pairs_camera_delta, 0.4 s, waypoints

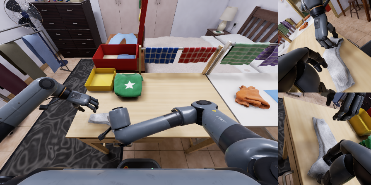R -127 198 548, 12 74 66, -61 -46 64, 17, tips 17 29 124, 25 63 125, 6 63 124, -14 63 121. L -295 102 560, 6 64 77, -100 5 4, 56, tips 17 -10 124, 27 -82 124, 6 -83 125, -16 -83 121. Base. Head 0 50. Camera 1350, 0 -64 -77

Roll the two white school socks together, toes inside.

R: position x=-1 y=-2 z=+1 rotation rx=-1.9 ry=+0.9 rz=-0.8 grip=-17 thumb thumb_x=+2 thumb_y=+19 thumb_z=-6 index index_x=-1 index_y=-13 index_z=-4 middle middle_x=+0 middle_y=-7 middle_z=-2 ring ring_x=+0 ring_y=-7 ring_z=+0 | L: position x=+0 y=+0 z=+0 thumb thumb_x=+0 thumb_y=+0 thumb_z=+0 index index_x=+0 index_y=+0 index_z=+0 middle middle_x=+0 middle_y=+0 middle_z=+0 ring ring_x=+0 ring_y=+0 ring_z=+0 | base forward=+0 left=+0 turn_left=+0.0
